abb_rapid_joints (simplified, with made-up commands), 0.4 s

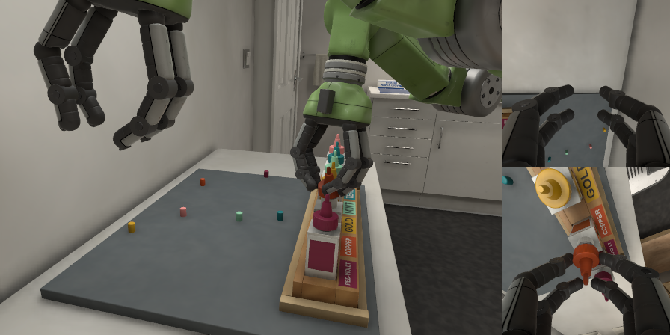R joints -42 -11 78 52 133 137 16, 419 133 167, 9 19 -98, -91 41 0, 29, tips 18 -22 147, 18 23 147, -18 13 144, -18 -12 144. L joints 20 18 79 29 122 145 -75, 596 384 296, 23 8 -97, 97 4 24, 33, tips 18 24 147, 18 -24 147, -18 -24 146, -18 24 147. Torso joints 749. Base. Camera 403 651 355, 23 -92 -31, -97 -25 2
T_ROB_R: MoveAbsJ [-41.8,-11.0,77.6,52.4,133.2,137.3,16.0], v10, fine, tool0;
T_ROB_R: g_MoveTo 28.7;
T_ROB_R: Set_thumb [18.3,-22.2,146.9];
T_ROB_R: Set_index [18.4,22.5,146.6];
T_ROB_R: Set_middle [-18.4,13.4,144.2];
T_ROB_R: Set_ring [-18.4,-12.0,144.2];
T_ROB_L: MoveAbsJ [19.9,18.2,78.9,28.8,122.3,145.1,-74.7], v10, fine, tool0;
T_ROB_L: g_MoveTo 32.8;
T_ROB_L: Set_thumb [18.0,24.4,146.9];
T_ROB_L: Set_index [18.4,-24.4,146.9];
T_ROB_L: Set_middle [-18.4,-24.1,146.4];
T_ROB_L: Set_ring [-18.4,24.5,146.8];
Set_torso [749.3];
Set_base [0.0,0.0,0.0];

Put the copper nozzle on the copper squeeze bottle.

T_ROB_R: MoveAbsJ [-41.4,-12.4,76.9,54.4,134.4,136.1,16.6], v20, fine, tool0;
T_ROB_R: g_MoveTo 14.1;
T_ROB_R: Set_thumb [18.3,-19.2,145.9];
T_ROB_R: Set_index [18.4,17.8,145.9];
T_ROB_R: Set_middle [-18.4,19.6,145.9];
T_ROB_R: Set_ring [-18.4,-18.1,145.8];
T_ROB_L: g_MoveTo 33.4;
T_ROB_L: Set_index [18.4,-25.4,146.9];
T_ROB_L: Set_middle [-18.4,-24.2,146.0];
T_ROB_L: Set_ring [-18.4,24.4,146.8];
Set_base [0.1,0.0,0.0];
